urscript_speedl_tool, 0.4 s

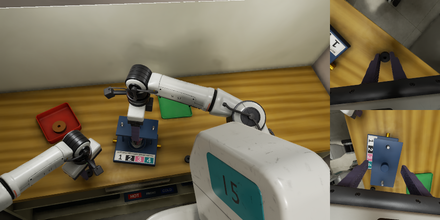R -8 819 442, 1 100 0, 8 0 100, 93. L -178 973 315, 0 100 0, -56 0 -83, 27. Camera 990, 9 85 53, 99 -11 0

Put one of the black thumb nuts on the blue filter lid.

speedl(in_tool([-0.087, -0.014, -0.056, 0.00, 0.00, 0.00]), a=5) # right
rq_move(148) # right
speedl(in_tool([0.001, -0.001, -0.120, 0.00, 0.00, 0.00]), a=5) # left
rq_move(255) # left
